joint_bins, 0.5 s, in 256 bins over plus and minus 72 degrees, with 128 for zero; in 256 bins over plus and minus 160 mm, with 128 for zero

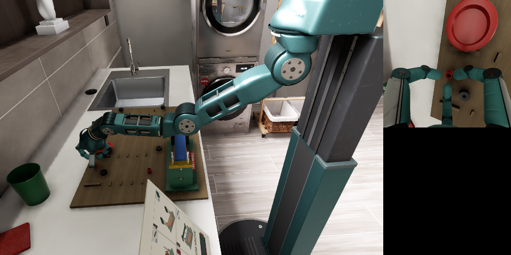R joints 8 51 43 -19 -40 -157, 746 -122 42, 25 -10 -96, -89 36 -27, 27, tips 0 -22 136, 19 11 136, -19 11 136. Torso joints 725. Base. Camera 408 619 672, -7 -83 -56, -99 10 -2

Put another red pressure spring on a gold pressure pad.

128 130 115 122 139 135 47 128 128 128 128 128 128 128 128 128 128 128 128 128
